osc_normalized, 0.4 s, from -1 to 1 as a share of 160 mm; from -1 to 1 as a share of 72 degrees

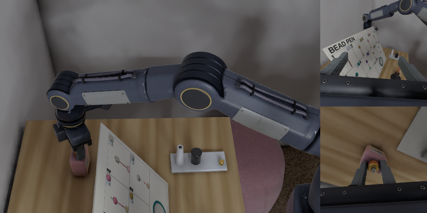R 609 -424 82, 2 1 -100, -38 92 0, 29. L 408 92 292, 26 -96 -13, -97 -26 0, 110. Camera 485 271 1046, -8 -64 -76, -99 12 0

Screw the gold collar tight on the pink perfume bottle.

[-0.005, 0.001, 0.007, -0.005, -0.001, 0.607, 0.47, 0.000, 0.000, 0.000, 0.000, 0.000, 0.000, -1.00]
